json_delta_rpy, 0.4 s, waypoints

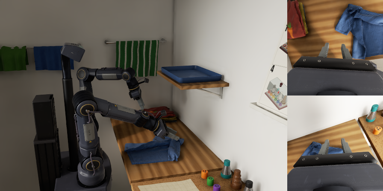R 507 -208 140, 85 5 -53, -8 -97 -23, 40. L 404 115 211, 37 0 -93, -25 -96 -10, 41. Base. Camera 49 -1439 729, 22 94 -27, 97 -23 -1

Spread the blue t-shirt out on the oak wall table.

{"right": {"position": {"x": -15.0, "y": 23.5, "z": -41.7}, "rotation": {"roll": -3.0, "pitch": 7.8, "yaw": -2.4}}, "left": {"position": {"x": -0.1, "y": -0.1, "z": -0.1}}, "base": {"forward": -0.1, "left": 0.0, "turn_left": 0.0}}
